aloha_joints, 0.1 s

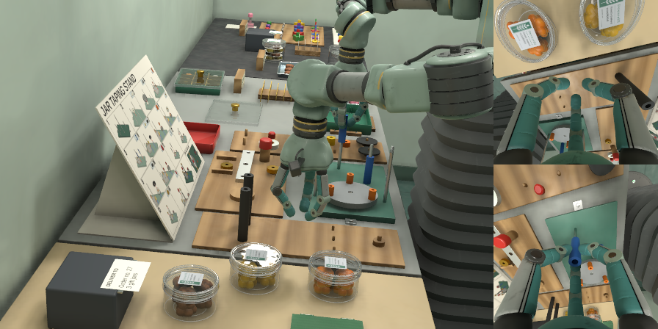R joints 82 35 -94 126 -133 105 101, 380 -124 918, 0 0 -100, -73 68 0, 12, tips 0 -15 146, 12 6 146, -12 6 146. L joints 86 57 -101 104 -123 91 38, 470 331 890, 0 0 -100, 96 29 0, 23, tips 0 20 146, 17 -10 146, -17 -10 146. Torso joints 396. Base. Camera 496 1540 1462, 6 -92 -38, -99 -9 6
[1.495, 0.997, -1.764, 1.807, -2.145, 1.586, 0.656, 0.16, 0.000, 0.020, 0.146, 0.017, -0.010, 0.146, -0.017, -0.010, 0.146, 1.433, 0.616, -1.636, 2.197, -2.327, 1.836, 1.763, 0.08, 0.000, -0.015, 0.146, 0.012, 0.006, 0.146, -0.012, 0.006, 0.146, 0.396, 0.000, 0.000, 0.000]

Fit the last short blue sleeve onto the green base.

[1.497, 0.998, -1.764, 1.808, -2.145, 1.589, 0.655, 0.17, 0.000, 0.020, 0.146, 0.017, -0.009, 0.146, -0.017, -0.010, 0.146, 1.379, 0.609, -1.697, 2.169, -2.382, 1.764, 1.790, 0.00, 0.000, -0.004, 0.141, 0.002, -0.002, 0.140, -0.002, -0.003, 0.140, 0.395, 0.000, 0.000, 0.000]
